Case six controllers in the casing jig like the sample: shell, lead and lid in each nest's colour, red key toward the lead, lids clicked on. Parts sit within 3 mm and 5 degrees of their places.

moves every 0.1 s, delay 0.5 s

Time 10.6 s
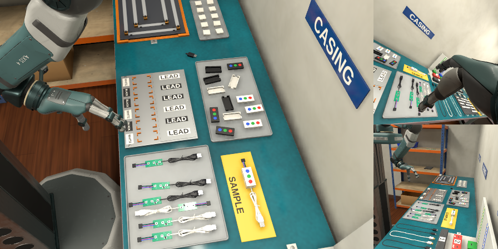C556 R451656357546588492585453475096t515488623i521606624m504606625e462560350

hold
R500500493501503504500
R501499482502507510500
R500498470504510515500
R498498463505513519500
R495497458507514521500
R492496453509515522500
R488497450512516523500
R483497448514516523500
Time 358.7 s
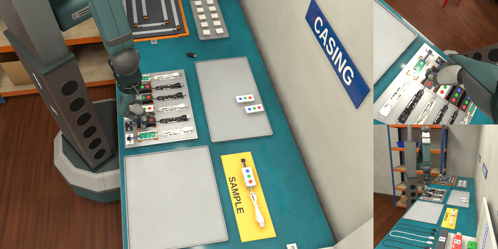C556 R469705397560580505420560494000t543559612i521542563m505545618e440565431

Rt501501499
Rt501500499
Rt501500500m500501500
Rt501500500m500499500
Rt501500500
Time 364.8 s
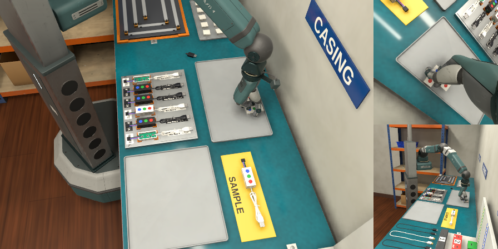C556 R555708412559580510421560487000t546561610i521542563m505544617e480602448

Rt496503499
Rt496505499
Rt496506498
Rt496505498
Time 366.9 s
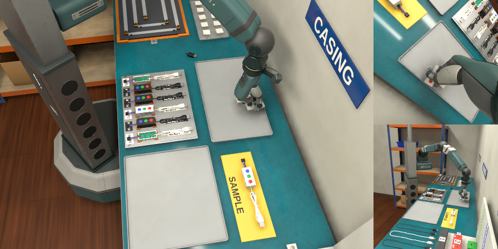C556 R556703412559580510421560487000t543562610i521542563m505546618e479598448

R443495483500501501500
R442499483501502501500
R442500483
R441500483500501500500
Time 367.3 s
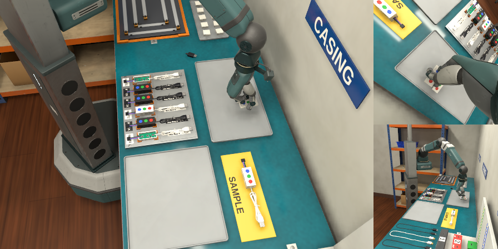C556 R544695408560580509421561487000t543562610i521542563m505546618e471583446

R442500483500501500500
R442501483
R443502483500502500500
R446508484
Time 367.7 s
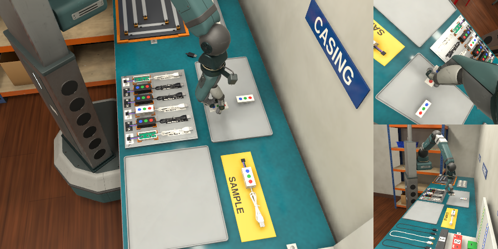C556 R519693400560580508421560489000t543562610i521542563m505546618e459571442

R451515485
R461519489501501501500
R473518492
R487511496500501500500
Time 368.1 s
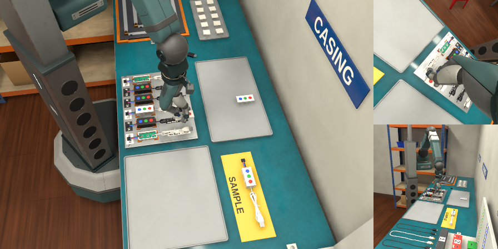C556 R494693392560580507421560490000t543562610i521542563m505546618e447565437

R496504499
hold
hold
hold
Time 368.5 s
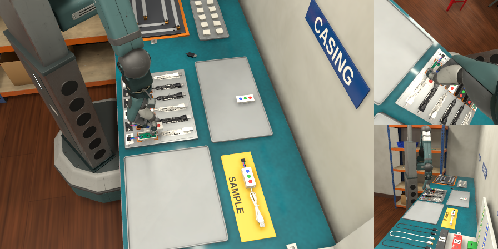C556 R474700387560580506420560492000t543562610i521542563m505546618e440567430

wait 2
R500503500
R501507500
R501507500
R500505500500501500500
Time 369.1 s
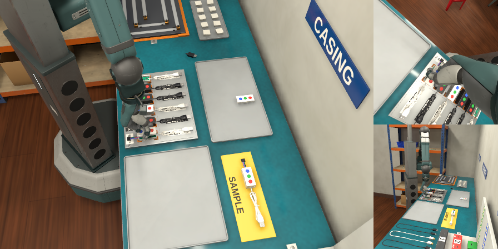C556 R472702386560580506420560492000t543562610i521542563m505546618e440567429

R500503501
R500502500
R500502500
hold
hold
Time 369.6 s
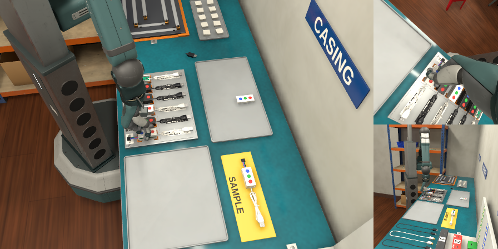C556 R473704386560580506420560492000t543562610i521542563m505546618e440569428

hold
hold
hold
hold
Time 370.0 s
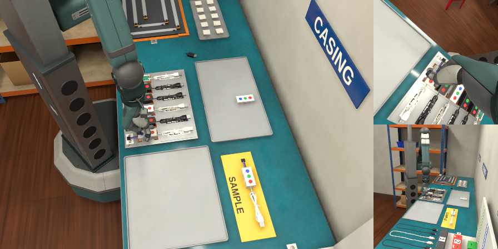C556 R473705386560580505420560493000t543562610i521542563m505545618e441570427

Rt501502498
hold
hold
Rt501501499
Rt501502499
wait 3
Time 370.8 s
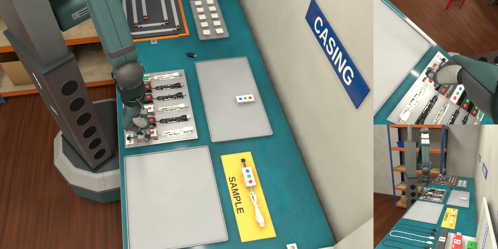C556 R473705386560580505420560493000t545562609i521542563m505545618e441570427

hold
R501499500500499500500t510502496
R502498500t512502494
R502494499500499500500
R500489500t500500499
R499485500t495499502
R502484501500497500500t495499503
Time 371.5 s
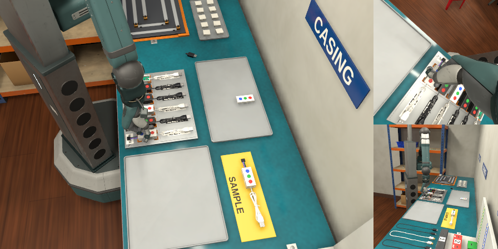C556 R473705386560580506420560493000t546564609i521542563m505545618e441570428

R514484507500481500500t497499502
R527485514500465500500t502500499
R535488517500456500500t505501497
R538492518500452500500t502500499
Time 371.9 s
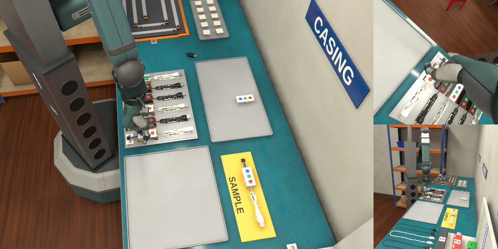C556 R473701386560580506420560492000t555566604i521542563m505545618e440567429

R539496517500452500500t497499501
R539499517500452500500t495499502
R540500516500452500500
R541500516500452500500t501500499
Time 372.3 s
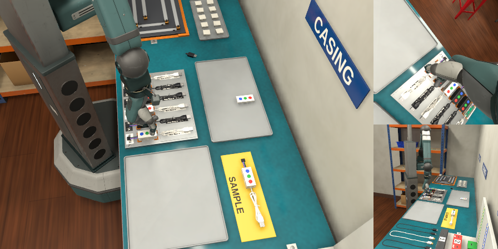C556 R481695391554580527428560465000t553566606i521542563m505545618e443564434

R542499515500451500500t504501498
R542500515500452500500t502500500
R542500515500452499500t498499501
R543500515500452499500
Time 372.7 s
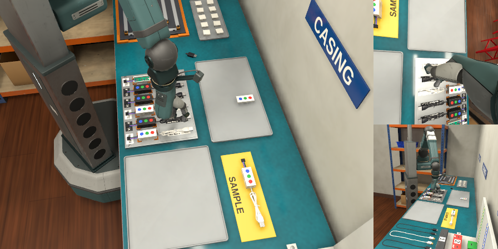C556 R496693400522580556470560426000t552565606i521542563m505545618e452569437

R544501515500452500500
R545503515500452500500t500499500
R544509515500452499500t505500498
R541516514500453499500t502500499
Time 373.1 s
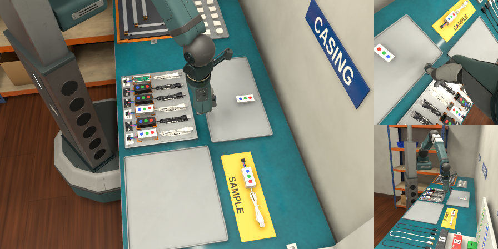C556 R513693406479579557527561425000t554566605i521542563m505545618e463577440

R536521512500457499500t498499500
R529521510500464499500
R516514505500479500500
hold
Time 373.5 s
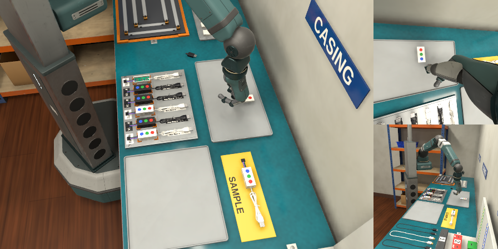C556 R531694412446579529570561463000t552566606i521542563m505545618e474591445

Rt502500499
hold
Rt498503497m500501500
Rt500495503
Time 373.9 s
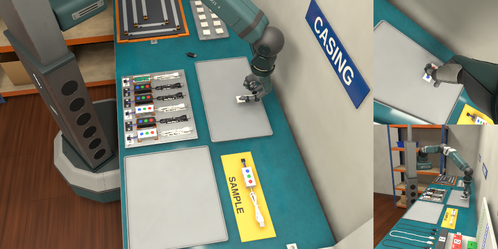C556 R545702416440580494579561508000t551565606i521542563m505545618e481608449

hold
Rt502494504
hold
hold
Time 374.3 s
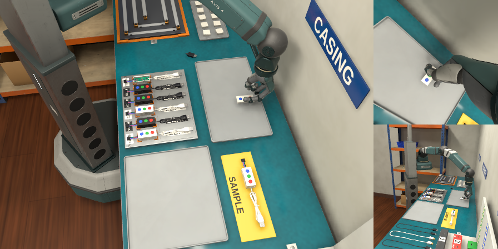C556 R545703416440580493579561510000t552566605i521542563m505545618e481608449

hold
hold
hold
hold
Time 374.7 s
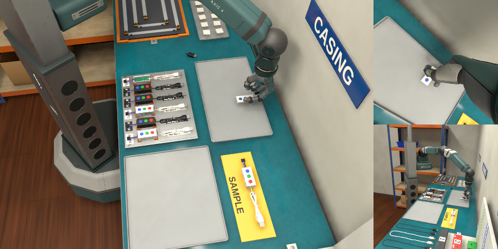C556 R545703416440580493579561509000t553561608i521542563m505546618e481608449

R497502501t501497501
R494506501
R495509501
R498512501
R500511500
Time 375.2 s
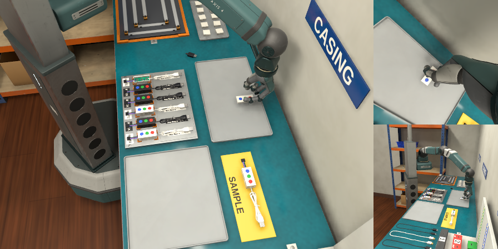C556 R545703416440580493579561509000t553560609i521542563m505546618e481608449

R500508500
hold
R499502500
R499502500500500500500
